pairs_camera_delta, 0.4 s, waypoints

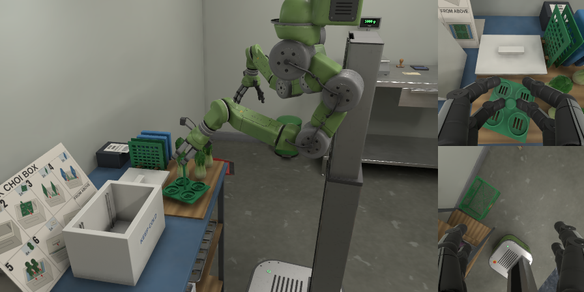R 157 -236 1798, -6 83 55, 93 -16 33, 126, tips 18 -74 147, 18 74 147, -18 74 147, -18 -74 147. L -142 41 1257, -63 63 46, 22 -43 88, 31, tips 18 24 147, 18 -23 147, -18 -15 145, -18 14 144. Base. Camera 759, -1 -90 -44

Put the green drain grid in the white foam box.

R: position x=+0 y=+0 z=+0 index index_x=+0 index_y=+0 index_z=+0 | L: position x=+0 y=-36 z=-17 rotation rx=+0.0 ry=+0.0 rz=-0.1 grip=+1 thumb thumb_x=+0 thumb_y=+0 thumb_z=+0 index index_x=+0 index_y=+0 index_z=+0 middle middle_x=+0 middle_y=+9 middle_z=-4 ring ring_x=+0 ring_y=-9 ring_z=-4 | base forward=+0 left=+0 turn_left=+0.0
